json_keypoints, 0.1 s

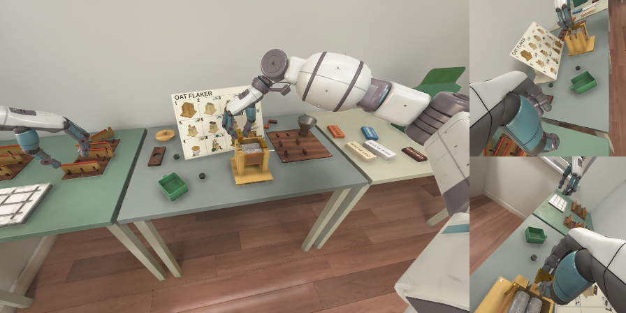R 681 -340 192, 1 1 -100, 34 94 1, 15, tips 21 39 153, 30 75 154, 5 75 154. L 791 181 225, 0 0 -100, -33 95 0, 48, tips 21 -24 153, 30 -92 155, 6 -92 154. Base. Head -30 41. Camera 210 -43 564, 65 -38 -66, -51 -86 0
{"right": {"points": [680.8, -340.5, 312.1, 675.3, -356.3, 192.0, 687.5, -323.2, 192.2], "thumb": [21.4, 39.4, 152.8], "index": [30.0, 74.8, 154.4], "middle": [5.4, 75.5, 153.8]}, "left": {"points": [790.9, 181.1, 344.8, 779.7, 213.1, 224.8, 801.8, 149.2, 224.8], "thumb": [21.0, -23.7, 153.4], "index": [29.6, -91.6, 155.0], "middle": [6.1, -91.8, 154.4]}, "base": [0.0, 0.0, 0.000], "head": [-0.531, 0.722]}

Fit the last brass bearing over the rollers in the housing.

{"right": {"points": [681.9, -341.0, 297.9, 678.3, -350.8, 177.9, 685.4, -331.5, 177.9], "thumb": [22.5, 52.2, 149.2], "index": [29.3, 66.2, 151.7], "middle": [5.6, 71.5, 152.1]}, "left": {"points": [791.3, 181.6, 344.0, 780.0, 213.6, 224.0, 802.1, 149.7, 223.9], "thumb": [20.9, -23.7, 153.4], "index": [29.6, -91.9, 154.7], "middle": [6.0, -91.1, 154.0]}}
